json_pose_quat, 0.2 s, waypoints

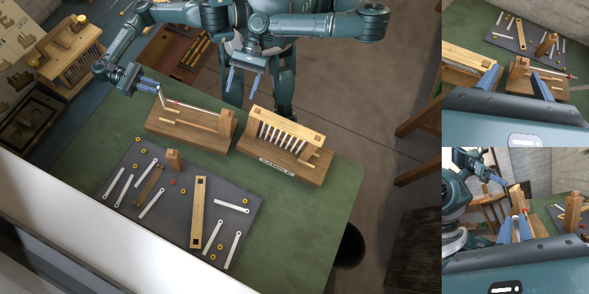R 209 -468 1038, 52 85 0, 85 -52 -2, 15. L 327 -203 1101, 63 -40 -66, -52 -86 2, 68. Base. Camera 825 -390 1907, -37 10 -92, 22 98 1
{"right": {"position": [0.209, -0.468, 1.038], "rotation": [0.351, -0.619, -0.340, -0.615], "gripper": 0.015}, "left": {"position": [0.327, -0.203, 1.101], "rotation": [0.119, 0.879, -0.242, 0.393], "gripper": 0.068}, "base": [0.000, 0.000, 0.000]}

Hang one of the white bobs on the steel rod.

{"right": {"position": [0.210, -0.468, 1.034], "rotation": [0.351, -0.620, -0.336, -0.616], "gripper": 0.000}, "left": {"rotation": [0.119, 0.879, -0.242, 0.392]}}
